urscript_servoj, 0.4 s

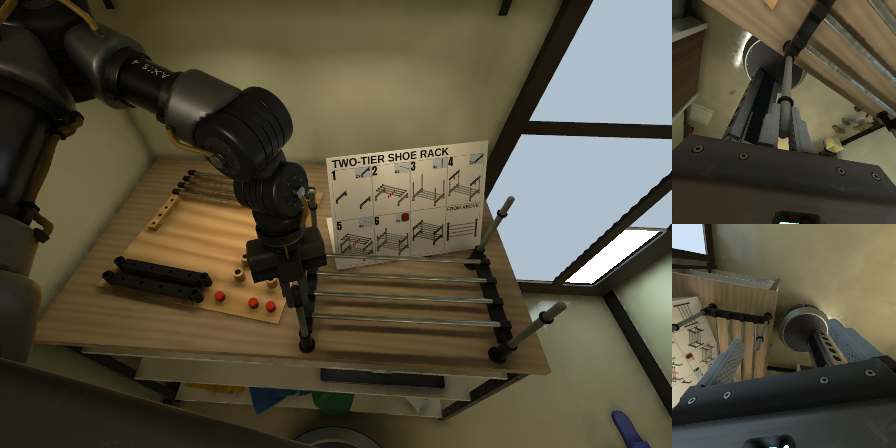R joints 151 59 -133 126 -84 29 -155, 383 -419 394, 0 0 -100, -84 -54 0, 110. L joints 107 26 -110 132 -59 15 45, 341 133 241, -25 -14 -96, 49 -87 0, 13. Torso joints 843. Head 13 49. Camera 126 17 705, 64 14 -76, 22 -98 0
servoj([2.6334, 1.0283, -2.3187, 2.2016, -1.4655, 0.5139, -2.7072]) # right
rq_move(0) # right
servoj([1.8642, 0.4554, -1.9142, 2.3084, -1.0348, 0.2600, 0.7873]) # left
rq_move(225) # left
set_torso([0.843])
set_head([0.2214, 0.8613])

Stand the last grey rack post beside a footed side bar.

servoj([1.8357, 0.4516, -1.9265, 2.2987, -1.0345, 0.2290, 0.7724]) # left
rq_move(255) # left
